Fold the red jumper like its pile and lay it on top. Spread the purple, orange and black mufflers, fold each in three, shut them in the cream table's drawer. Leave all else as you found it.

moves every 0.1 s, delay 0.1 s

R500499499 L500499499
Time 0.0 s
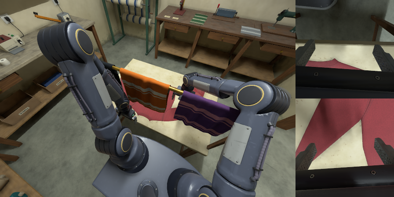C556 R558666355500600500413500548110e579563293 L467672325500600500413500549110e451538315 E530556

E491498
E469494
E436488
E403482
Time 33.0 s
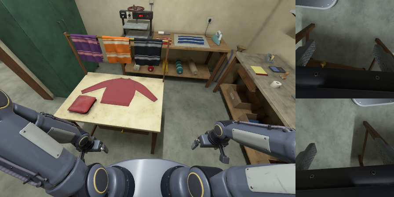C550 R576656296500600500400500499110e579533249 L426675294500600500400500499110e415540279 E500550

B501533473
B501528477
B500523481
B500518485
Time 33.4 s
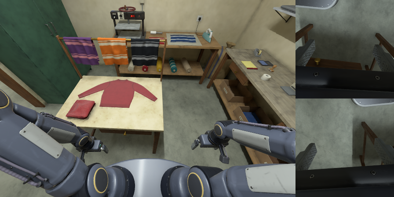C550 R576656296500600500400500499110e579533249 L426674294500600500400500499110e415540278 E500550

B500513490
B500508494
B500504498
B500508500
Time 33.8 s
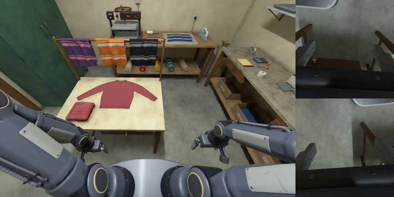C550 R576656296500600500400500499110e581533250 L426675294500600500400500499110e416540278 E500550

B500519500
B500531500
B500542500
B500551500
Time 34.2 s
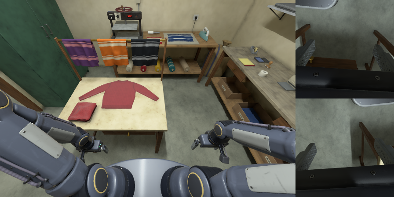C550 R575656296500600500400500499110e577533250 L425674294500600500400500499110e413540277 E500550

B500558500
B500563500
B500566500
B500567500
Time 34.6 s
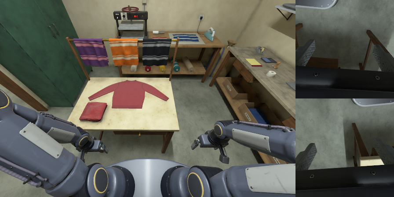C550 R575656296500600500400500499110e576533250 L425674294500600500400500499110e412540277 E500550

B500565501
B500564500
B500559500
B500552500
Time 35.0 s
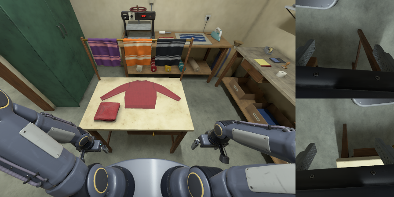C550 R576656296500600500400500499110e577533250 L426674294500600500400500499110e413540277 E500550

B500541500
B500533500
B500521500
B500510500
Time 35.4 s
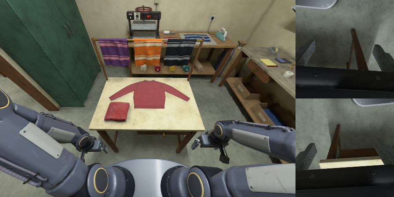C550 R576656296500600500400500499110e581533250 L426675294500600500400500499110e417540278 E500550

hold
hold
hold
hold
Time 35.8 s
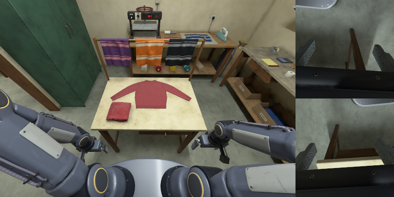C550 R576656296500600500400500499110e580533250 L425674294500600500400500499110e416540277 E500550

hold
hold
hold
B503499500
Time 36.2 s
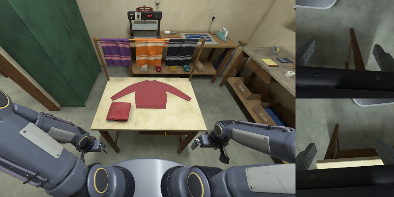C550 R576656296500600500400500499110e580533250 L426674294500600500400500499110e416540278 E500550

B513497500
B527494500
B540491500
B551489500
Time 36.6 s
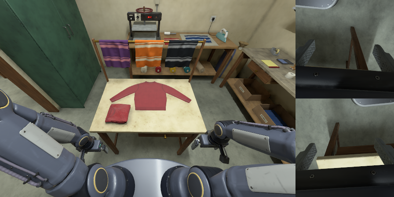C550 R576656296500600501400500499110e580533251 L426674295500600500400500499110e416540279 E500550

B556488500
B557487500
B553488500
B546490500
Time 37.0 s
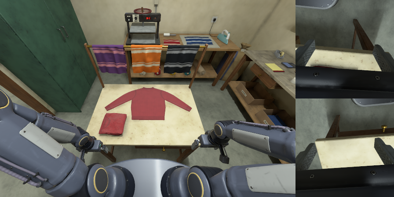C550 R576656295500600500400500499110e580533250 L426674294500600500400500499110e416540277 E500550

B535492500
B521495500
hold
hold
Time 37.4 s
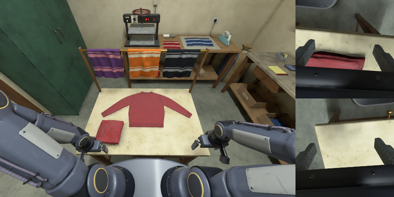C550 R576656295500600500400500499110e580533248 L425674293500600500400500499110e416540276 E500550

hold
hold
hold
hold
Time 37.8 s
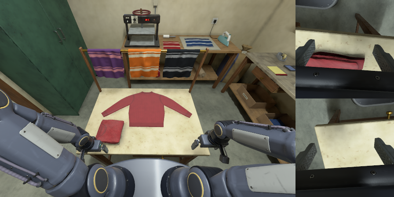C550 R576656296500600500400500499110e580533250 L426674294500600500400500499110e416540277 E500550

hold
R501500508501496501500 L498495509501504499500
R502500520501492502495 L495491520501508498495
R504500531501488502500 L493487530501512498500
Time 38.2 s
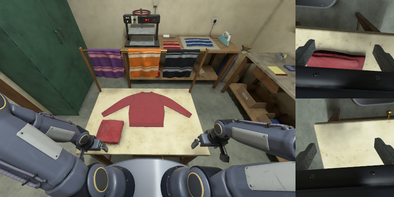C550 R576656300498600501400498493110e580533254 L424673298501600501400501504110e414540275 E500550

R505500537502485503492 L492485536502515497492
R505500538503484503500 L492485538502516496500
R505500537503484503488 L492486537502516496488
R505501536503484503500 L492489536503517497500
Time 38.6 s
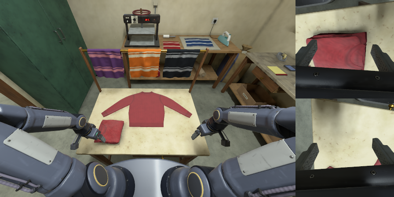C550 R578656316494600503405495470098e580535267 L421666314507600502404506527098e411541272 E500550

R506501535502484504497 L492490536503517497497
R506501535502484504500 L493492535503516497500
R506501534503484503497 L493493533502516497497
R506502532503483503500 L493494532502517496500
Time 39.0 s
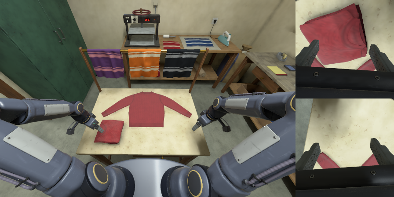C550 R580657331488599503415491449092e583539279 L418663329512599504414509550092e406545276 E500550

R505502531503483503497 L493495531503516496497
R506502530503484503500 L493496530503516497500
R506502529503484503496 L493496530503516497497
R506503527502484503500 L495497528502516497500
